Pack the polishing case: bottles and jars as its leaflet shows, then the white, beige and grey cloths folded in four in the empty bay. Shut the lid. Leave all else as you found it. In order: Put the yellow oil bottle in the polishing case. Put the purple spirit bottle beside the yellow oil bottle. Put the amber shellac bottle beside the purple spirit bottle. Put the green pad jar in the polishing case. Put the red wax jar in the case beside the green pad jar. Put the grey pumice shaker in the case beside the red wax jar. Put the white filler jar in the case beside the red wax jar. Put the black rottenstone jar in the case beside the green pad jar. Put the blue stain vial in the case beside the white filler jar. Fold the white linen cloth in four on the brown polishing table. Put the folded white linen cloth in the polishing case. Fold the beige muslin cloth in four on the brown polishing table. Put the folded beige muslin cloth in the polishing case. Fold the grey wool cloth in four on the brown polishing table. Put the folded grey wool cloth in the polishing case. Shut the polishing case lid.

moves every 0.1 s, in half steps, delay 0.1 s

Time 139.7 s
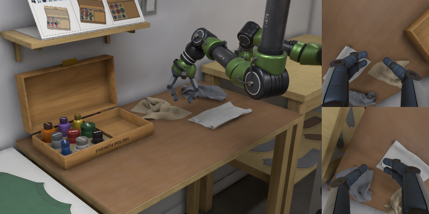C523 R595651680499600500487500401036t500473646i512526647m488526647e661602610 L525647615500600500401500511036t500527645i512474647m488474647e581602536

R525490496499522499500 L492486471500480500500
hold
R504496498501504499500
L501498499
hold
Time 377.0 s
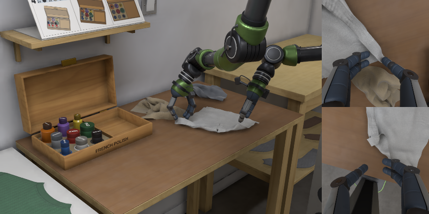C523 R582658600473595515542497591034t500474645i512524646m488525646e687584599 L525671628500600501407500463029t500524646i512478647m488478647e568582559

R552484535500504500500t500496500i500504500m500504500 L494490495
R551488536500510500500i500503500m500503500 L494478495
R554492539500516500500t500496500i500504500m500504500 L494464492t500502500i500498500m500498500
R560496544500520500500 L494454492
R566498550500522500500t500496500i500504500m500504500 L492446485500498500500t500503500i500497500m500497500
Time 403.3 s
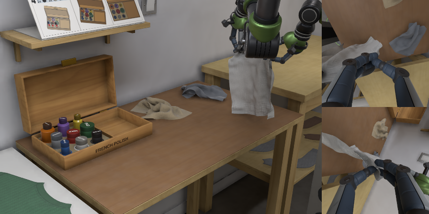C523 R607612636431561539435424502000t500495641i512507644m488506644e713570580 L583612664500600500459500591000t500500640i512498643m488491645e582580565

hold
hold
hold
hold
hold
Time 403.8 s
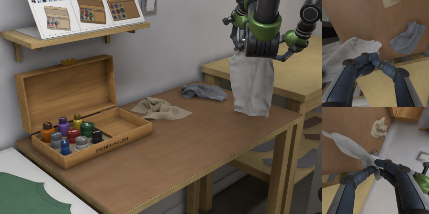C523 R608611636431560540435424502000t500495641i512507644m488506644e714570579 L583611664500600500459500591000t500500640i512498643m488491645e582580566

hold
hold
hold
hold
hold
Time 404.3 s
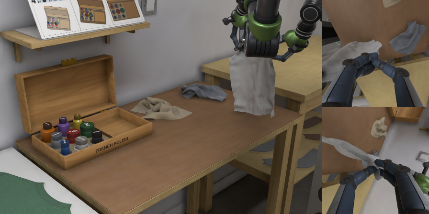C523 R608611636431560540435424502000t500495641i512507644m488506644e714569579 L583611665500600500459500591000t500500640i512498643m488491645e582580566

hold
hold
hold
hold
hold
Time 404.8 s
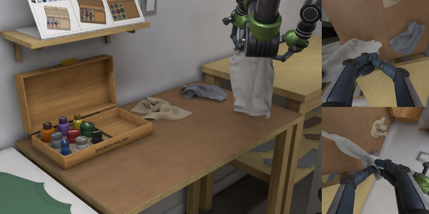C523 R608611636431560540435424502000t500495641i512507644m488506644e714569579 L583611665500600500459500591000t500500640i512498643m488491645e582580566

hold
hold
hold
hold
hold
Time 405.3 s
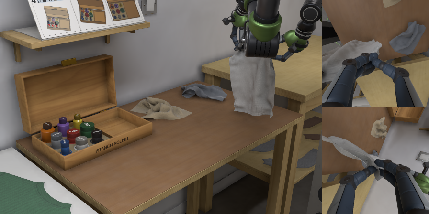C523 R608611636431560540435424502000t500495641i512507644m488506644e714569579 L583611665500600500459500591000t500500640i512498643m488491645e582580566

hold
hold
hold
hold
hold
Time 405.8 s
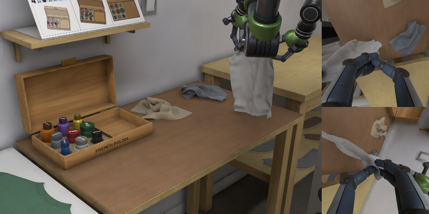C523 R608611636431560540435424502000t500495641i512507644m488506644e714569579 L583611665500600500459500591000t500500640i512498643m488491645e582580566

hold
hold
hold
hold
hold
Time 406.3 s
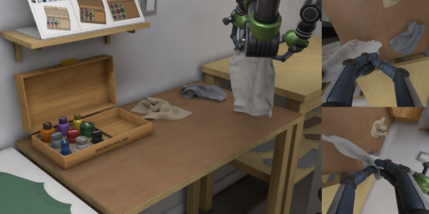C523 R608611636431560540435424502000t500495641i512507644m488506644e714569579 L583611665500600500459500591000t500500640i512498643m488491645e582580566

hold
hold
hold
R514508505499500499500 L510498510
R529512516498500496500 L523496519
R545518528497500494500 L541492530
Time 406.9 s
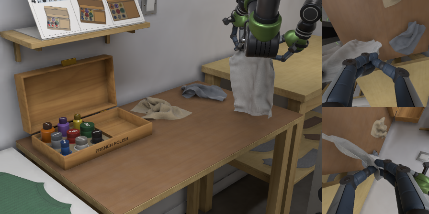C523 R608611636431560540435424502000t500495641i512507644m488506644e713569578 L584611665500600500459500591000t500500640i512498643m488491645e582580566

R549522532495500493500 L546494532
R536536523493498493500 L535508521
R514546505491498495500 L514524505
R488550483487496496500 L487536485
R469546469486496498500 L466538472
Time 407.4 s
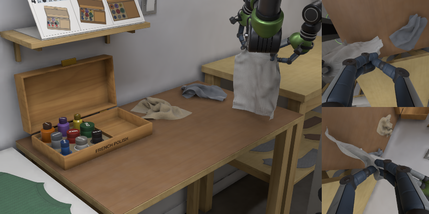C523 R616616642433564537432427504000t500495641i512507644m488506644e705569564 L591611669500600500459500591000t500500640i512498643m488491645e585578571

R456536459486494501500 L452532461500498500500
R450528454487494502500 L446526455500496500500
R449524452489494503500 L442520454
R447522451490494502500 L442520451500496500500
R447522451490494505500 L442520451500496500500
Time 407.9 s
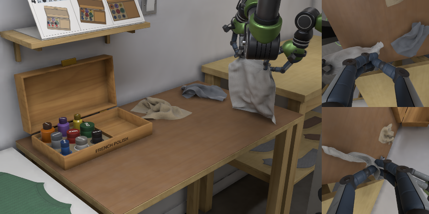C523 R607623635431567529432427508000t500495641i512507644m488506644e707572574 L582618662500600500458500591000t500500640i512498643m488491645e582582562

R447524451490496505500 L443522453501496501500
R450530454489496503500 L443528455501494501500
R452536455490496502500 L447536457501494501500
R455544458490496502500 L450544459500494500500
R456546459492496500500 L452546461500494500500
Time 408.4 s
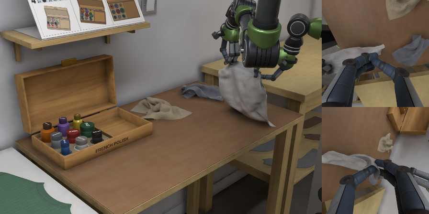C523 R596629626429567522434426511000t500495641i512507644m488506644e706576586 L571623652500600500455500589000t500500640i512498643m488491645e578585552

R457548461492496500500 L453548462500492500500
R457550461490494502500 L453548462501492501500
R457550461 L453550462501492501500
R459552459492496503500 L453550462501492501500
R459552459493496502500 L455550463500492500500
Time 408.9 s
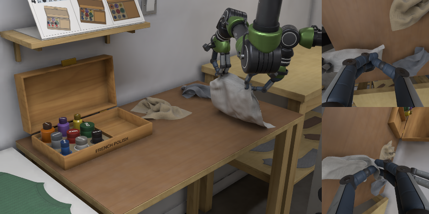C523 R587638618428567516434426514000t500495641i512507644m488506644e700579594 L561633644500600500451500587000t500500640i512498643m488491645e577586543

R462554462492496500500 L455552463500492500500
R463554463492496500500 L456554465499492501500
R463556463 L458556466501490501500
R465556465494496500500 L459556468501490501500
R465554465494498500500 L462554467501490501500
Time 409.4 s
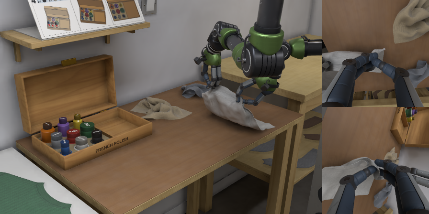C523 R579649611426567512435426516000t500496641i512507644m488506644e693582598 L552644637501600499446501584000t500500640i512498643m488491645e577587537

R471548470494498500500 L466548472501492501500
R478540474494498500500 L472538477501494501500
R487528482 L483524487
L490512493
L496504499
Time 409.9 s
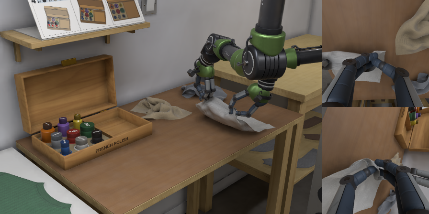C523 R572658606426567508435426517000t500496641i512507644m488506644e685585600 L546653631500600500442500581000t500500640i512498643m488491645e578587534

L497502500500498500500
L499500501m500521490
hold
hold
Li500514492
